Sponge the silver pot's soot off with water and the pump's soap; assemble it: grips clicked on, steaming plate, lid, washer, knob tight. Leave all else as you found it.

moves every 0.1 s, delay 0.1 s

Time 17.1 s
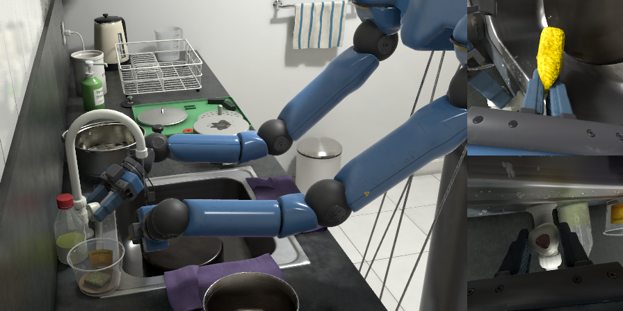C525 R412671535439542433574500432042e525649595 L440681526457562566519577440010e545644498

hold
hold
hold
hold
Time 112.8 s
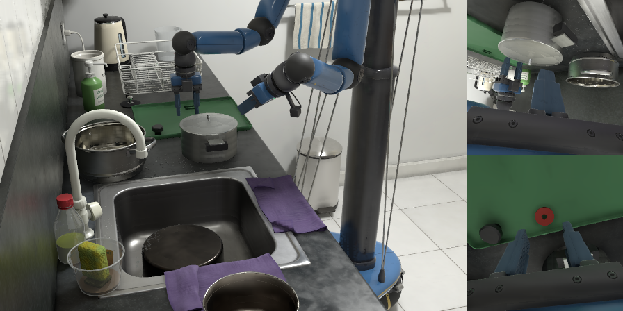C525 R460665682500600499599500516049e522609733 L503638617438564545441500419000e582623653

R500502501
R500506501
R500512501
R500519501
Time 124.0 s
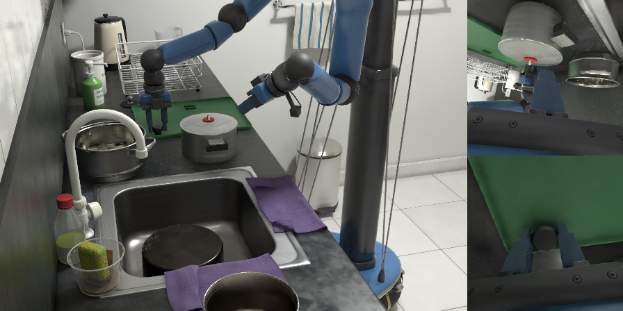C525 R436677676500600500597500526036e498595720 L503638617438564545441500419000e579635650

R501493500
R501485500500499500500
R501475499500497500500
R504468498500494500500
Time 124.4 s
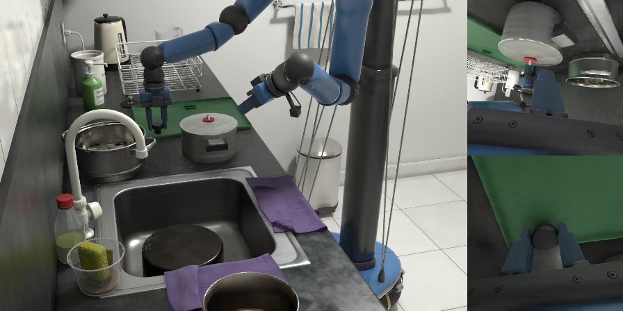C525 R436674676500600500597500526036e500598721 L503638617438564545441500419000e579635650

R508466495500486500500
R513469492500478500500
R516471489500473500500
R517473488501470499500 L500500501
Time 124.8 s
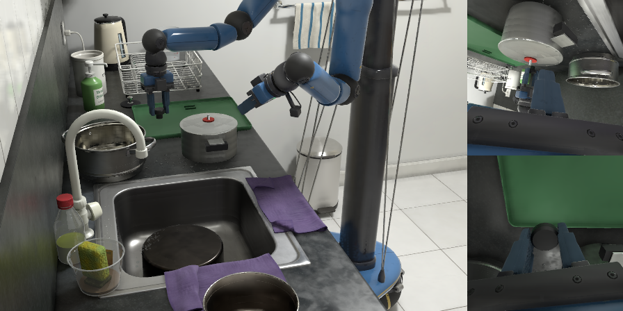C525 R439660674499600500589501546036e504602722 L503638617438564545441500419000e579635650

R517474487501469499500 L497503505
R518476487500469500500 L493507511
R521482486500468500500 L489513520
R524489484500468500500 L485517527
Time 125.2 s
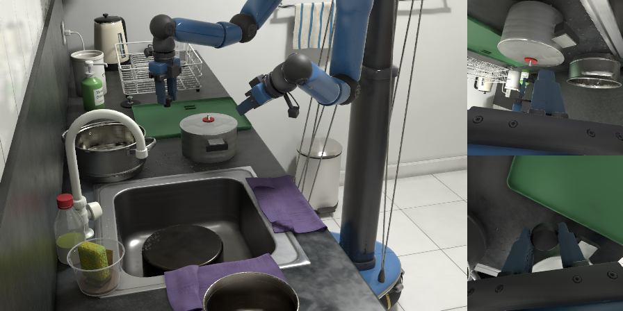C525 R447648668500600500558500581036e507604719 L501639619438564546441500419000e580635651

R526494482500469499500 L483520530
R527497481500469499500 L483520529
R527499480500469500500 L486518522
R528500480500469500500 L490515514
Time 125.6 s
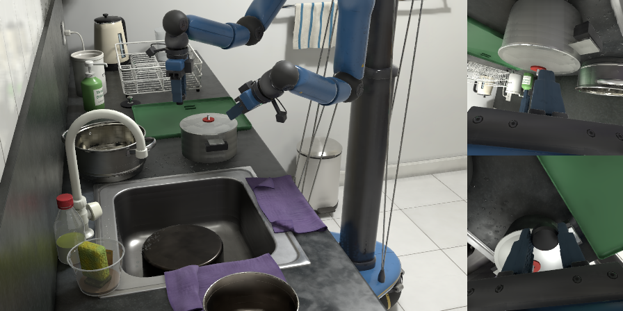C525 R458645660500600500513500599036e513605715 L494648632439564545441500420000e585635658

R528499480500469500500 L494512508
R528499480500469499500 L497510504
R526499481500470499500 L498510502
R524499483499473500500 L498509502
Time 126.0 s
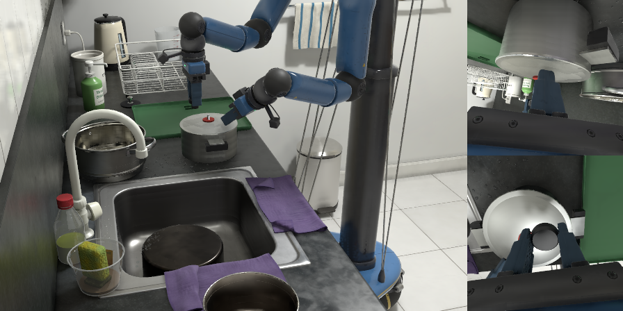C525 R470645651500600501465499594036e519606711 L491654636438564546441500420000e586635659

R518499488499480500500 L498507502
R511499492500487500500 L499507501
R504500495500493500500 L499508501
hold
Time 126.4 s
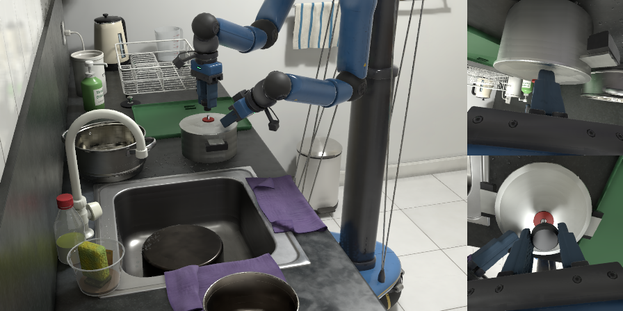C525 R479644645500600500437500578036e522607709 L490655636437563545441499419000e587635659

hold
hold
R499500500
hold
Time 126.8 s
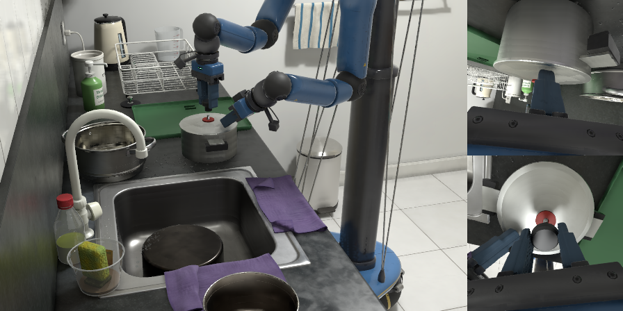C525 R479644645500600500436500577036e523607709 L490655636437563545441499419000e587635660

R499502499
R499505500
R499507500
R498507500
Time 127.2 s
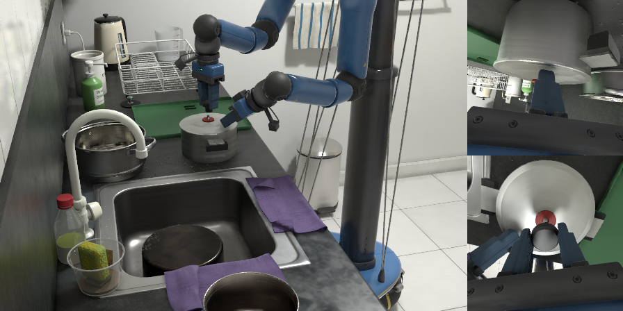C525 R479646645500600500436500577036e523607709 L490655636437563545441499419000e587635660

R498507499
R499506499
R499504499500509500500
R499504500500526500500
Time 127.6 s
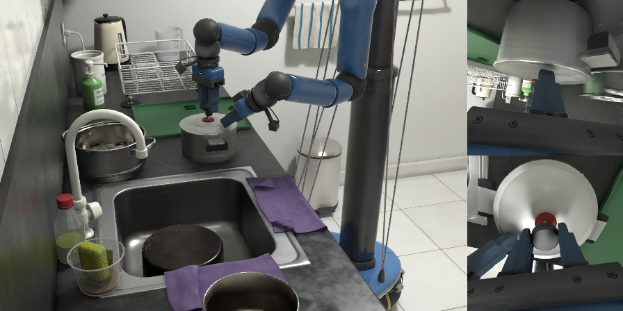C525 R479648645500600500437500578036e523608709 L490655636437563545441499419000e587635660

R498505500500537499500
R498506501501541499500
R499505501501541499500
R499505501501541499500
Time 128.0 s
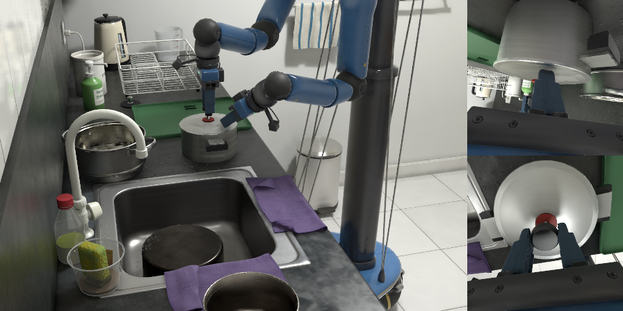C525 R479649645499600500488500599036e523607709 L490655636437563545441499419000e587635660

R500504501500541499500
R500503501500542499500
R501502500501542499500
R501503500501541499500
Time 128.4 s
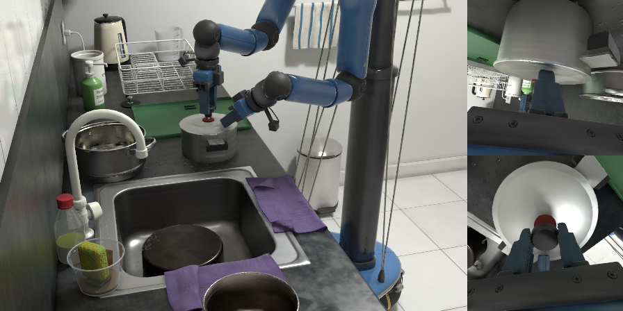C525 R479649645499600499549501587036e523608710 L490655636437563546441499419000e587635660

R500504501501541499500
R500504501500542499500
R500503500500542499500
R501503500500541499500
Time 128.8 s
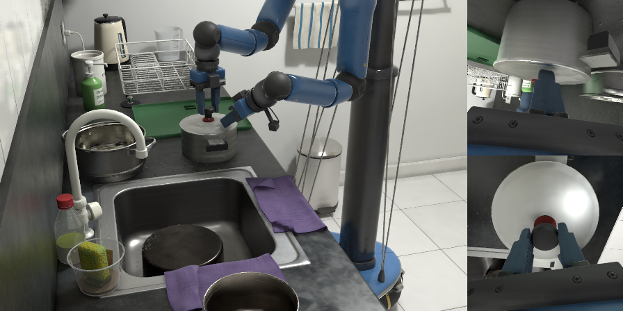C525 R479650645499600499591501541036e523608710 L490655636437563546441499419000e587635660

R501503500501541499500
R501503500500541500500
R501504500500541500500
R501504500501542499500
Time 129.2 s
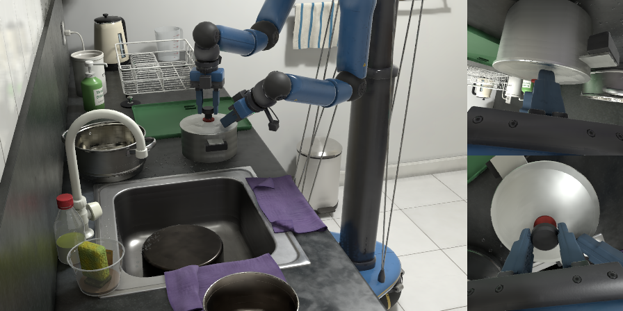C525 R479650645500600500598500480036e523608710 L490655636437563545441499420000e587635660

R501504500500542499500
R501504500500541500500
R501504500501541499500
R501504499500541499500
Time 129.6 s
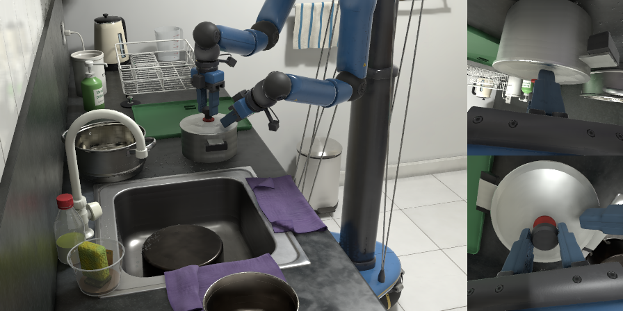C525 R479651645499600500567500426036e523608710 L490655636437563545441499419000e587635660

R501504499500541499500
R501504499500541499500
R501504499500542499500
R501504499500542499500
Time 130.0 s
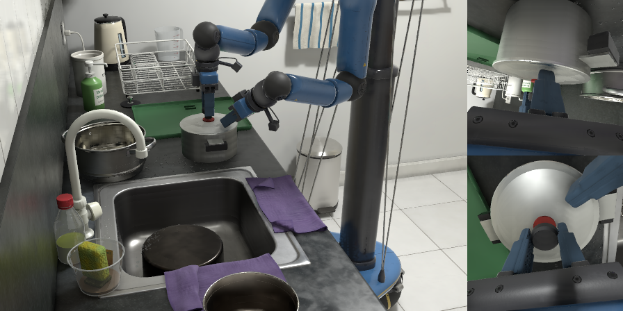C525 R479651645499600500511500401036e523608710 L490655636437563545441499419000e587635660

R501504499500541499500
R501504499500541499500
R501504499500542499500
R501504499500541499500
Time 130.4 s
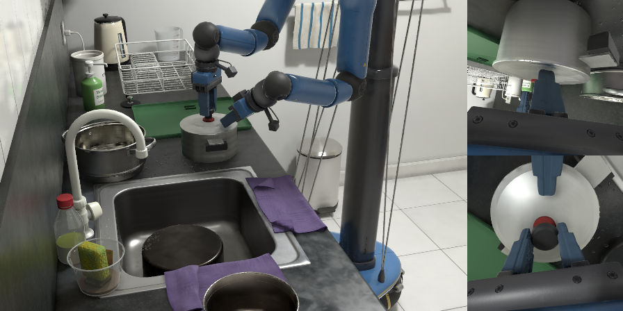C525 R479651645500600500450500414036e523608709 L490655636437563545441499419000e587635660

R501504499500541500500
R501504499500542500500
R501504499499542500500
R501504499499541500500
